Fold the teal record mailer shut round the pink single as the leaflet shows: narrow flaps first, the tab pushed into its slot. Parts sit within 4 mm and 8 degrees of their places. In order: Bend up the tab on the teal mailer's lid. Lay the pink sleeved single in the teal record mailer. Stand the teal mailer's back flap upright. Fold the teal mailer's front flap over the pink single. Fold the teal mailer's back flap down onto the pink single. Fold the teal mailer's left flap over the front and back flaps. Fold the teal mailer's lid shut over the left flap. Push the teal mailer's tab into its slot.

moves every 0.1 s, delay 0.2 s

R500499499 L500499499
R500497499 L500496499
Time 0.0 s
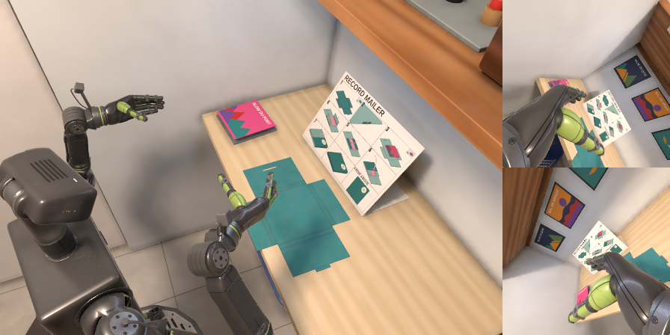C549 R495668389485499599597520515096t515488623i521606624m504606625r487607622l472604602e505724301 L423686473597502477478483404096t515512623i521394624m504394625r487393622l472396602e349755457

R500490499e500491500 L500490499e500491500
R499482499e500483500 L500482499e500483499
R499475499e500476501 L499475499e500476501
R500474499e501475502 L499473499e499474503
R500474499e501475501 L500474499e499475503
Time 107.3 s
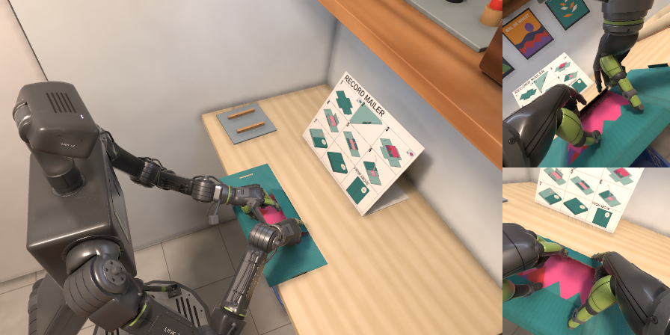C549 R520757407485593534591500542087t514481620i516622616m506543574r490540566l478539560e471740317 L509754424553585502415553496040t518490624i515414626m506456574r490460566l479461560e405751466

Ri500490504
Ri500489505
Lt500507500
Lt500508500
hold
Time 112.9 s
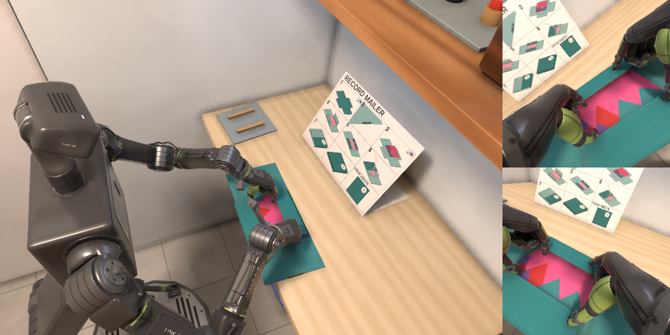C549 R520758407485593534591499542078t515483621i516608623m506543574r490540566l478539560e471740317 L507758439503599486402500481033t515486624i515420626m506456574r490460566l478461559e419741474

Lt499516499i499485499
Lt499516499
Lt499516499i499484499
Lt499516499i500483499
Lt499517499i500482499
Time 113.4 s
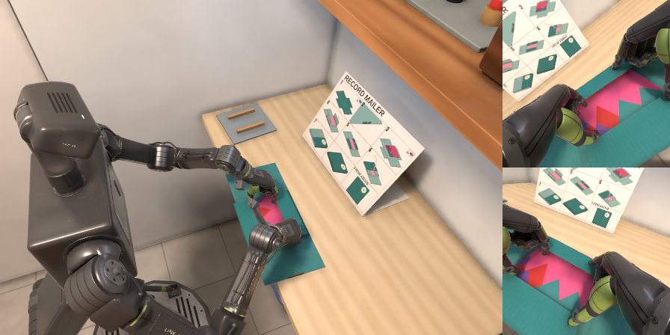C549 R521758407485593535591499542077t515483621i516607623m506543574r490540566l478539560e471740317 L507758439503599486402500481035t515489624i515420625m506456574r490460566l478461559e419741474

hold
Li500482498
L500501499500500500500t498518498
Li499482497
Li499481497
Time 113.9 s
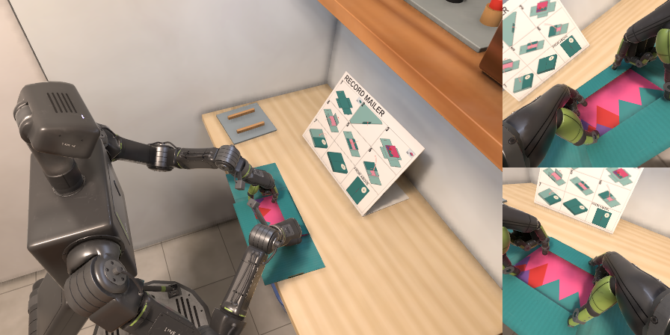C549 R521758407486593535591499542077t515483621i516608623m506543574r490540566l478539560e471740317 L507758440503599486402500480036t516489625i515418626m506456574r490460566l478461559e419741474

hold
Lt499518498i500480497
L499501500i500480497
Lt499517498i500479497
hold
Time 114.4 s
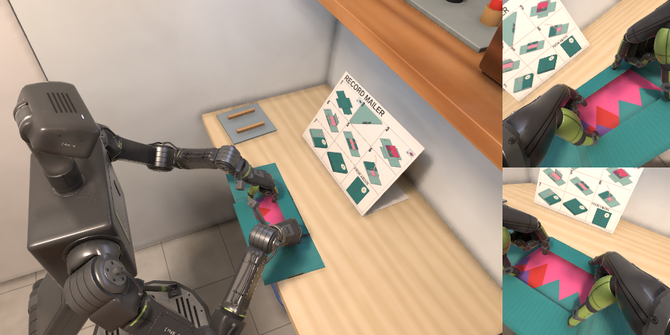C549 R521758407486593535591499542078t515483621i516608623m506543574r490540566l478539560e471740317 L507758439503599486402500480038t515490624i515418625m506456574r490460566l478461559e419741473

Lt499516497
Lt500515497i500479497
Lt500514497
Lt501513498
Lt500502500
